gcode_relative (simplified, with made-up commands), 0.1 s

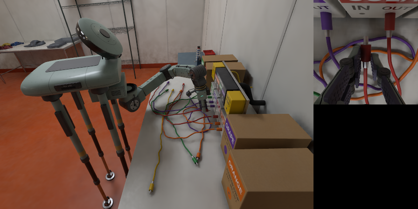R 674 -167 84, 20 -6 -98, -28 -96 0, 16. Base. Camera 302 -917 682, 9 82 -56, 98 -16 -8

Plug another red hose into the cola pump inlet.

G91 G1 X8.7 Y-0.9 Z-4.3 A0.0 B0.0 C0.0 S0.5
